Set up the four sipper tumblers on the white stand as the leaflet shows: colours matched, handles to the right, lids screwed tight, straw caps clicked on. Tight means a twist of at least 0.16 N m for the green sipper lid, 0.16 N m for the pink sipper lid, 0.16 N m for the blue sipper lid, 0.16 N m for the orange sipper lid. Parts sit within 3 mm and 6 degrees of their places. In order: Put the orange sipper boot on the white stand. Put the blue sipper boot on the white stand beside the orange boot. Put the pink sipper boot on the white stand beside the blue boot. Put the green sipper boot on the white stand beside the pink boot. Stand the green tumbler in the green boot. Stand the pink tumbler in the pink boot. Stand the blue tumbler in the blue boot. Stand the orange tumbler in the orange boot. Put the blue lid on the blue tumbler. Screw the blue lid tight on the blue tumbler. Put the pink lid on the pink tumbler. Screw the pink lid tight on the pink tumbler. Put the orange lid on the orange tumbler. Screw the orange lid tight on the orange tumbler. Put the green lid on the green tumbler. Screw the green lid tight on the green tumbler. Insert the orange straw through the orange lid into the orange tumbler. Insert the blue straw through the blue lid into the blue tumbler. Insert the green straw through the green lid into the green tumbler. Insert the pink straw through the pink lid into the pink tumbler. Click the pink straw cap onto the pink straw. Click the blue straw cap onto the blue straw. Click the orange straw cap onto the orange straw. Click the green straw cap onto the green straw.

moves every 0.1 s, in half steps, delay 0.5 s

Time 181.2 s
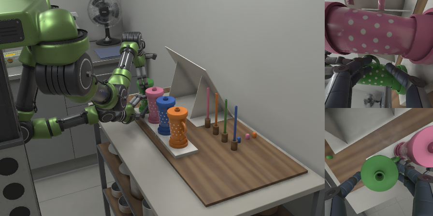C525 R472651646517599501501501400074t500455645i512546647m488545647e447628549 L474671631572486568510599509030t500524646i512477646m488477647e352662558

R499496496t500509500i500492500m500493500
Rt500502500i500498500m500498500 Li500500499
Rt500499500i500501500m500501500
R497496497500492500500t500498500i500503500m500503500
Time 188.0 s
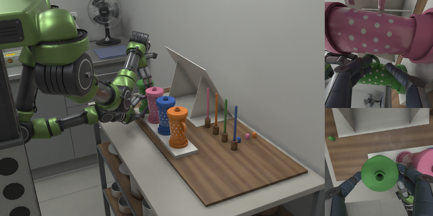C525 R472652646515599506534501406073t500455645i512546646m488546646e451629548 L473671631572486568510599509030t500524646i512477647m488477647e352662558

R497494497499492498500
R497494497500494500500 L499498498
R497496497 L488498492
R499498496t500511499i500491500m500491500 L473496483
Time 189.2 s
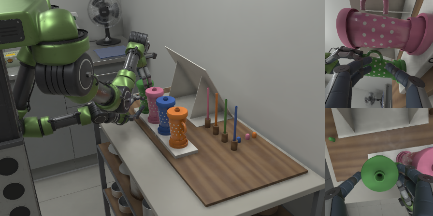C525 R472652646516599507535501406077t500454645i512547647m488547647e450629548 L466670626571486568510599510030t500524646i512477647m488477647e344659557

R528444471507496489500 L484494477
R558434447515492477500t500505500i500496500m500496500
R590440423523488465500t500513500i500488500m500488500
R610454407527486457500t500513500i500488500m500488500
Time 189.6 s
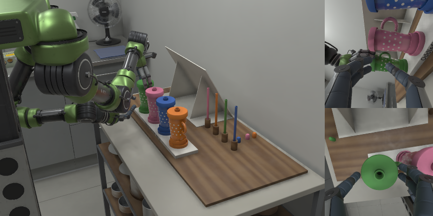C525 R471651646516599507535501406088t500448645i512553647m488552647e450629548 L458661611572486568510599510029t500524646i512477647m488477647e331652574

R624470398529484450500t500512500i500488500m500488500
R628480395531484446500t500512500i500488500m500488500
R628484395534482444500t500512500i500488500m500488500
R628488395534482444500t500512500i500488500m500488500
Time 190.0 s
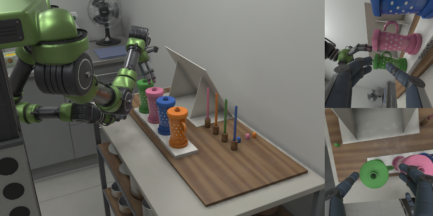C525 R477642642523597512538503408087t500448645i512551647m488552647e452630547 L455660608571487569510599509029t500524646i512477647m488477647e330650585

R628490395535482442500t500502500i500498500m500498500
R630494393534482444500t500507499i500495499m500495499
R630496393534482444500t500501500i500499500m500499500
R631500395534484446500t500506499i500495499m500495499
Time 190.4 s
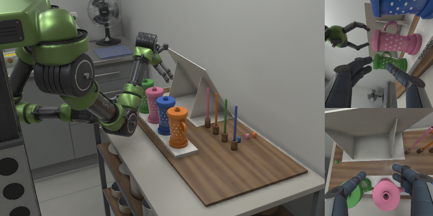C525 R498637626546583531548507412055t500464645i512536647m488536647e456644533 L456660607571487569510599509029t500524646i512477647m488477647e330650585

R628504397532486451500t500500501i500497500m500497500
R620508404527488457500t500503500
R593514424522490467500t500508498i500494499m500494499
R563518448515494477500t500499500i500500501m500499500
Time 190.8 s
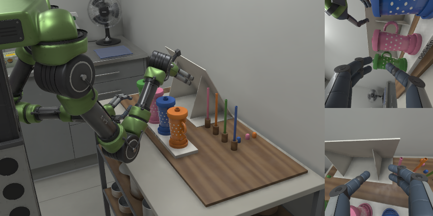C525 R520635609564557552559506420038t500473645i512528646m488529646e458657513 L455660607571487569510599509029t500524646i512477647m488477647e330650585

R534514472509496485500
Ri500502501m500502501
R503502495i500501500
hold
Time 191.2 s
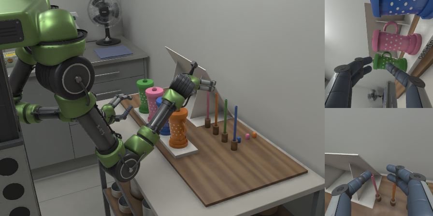C525 R541635594570528565568502426032t500476645i512525646m488525646e458663496 L455660607571487569510599509029t500524646i512477647m488477647e330650585

hold
hold
hold
hold
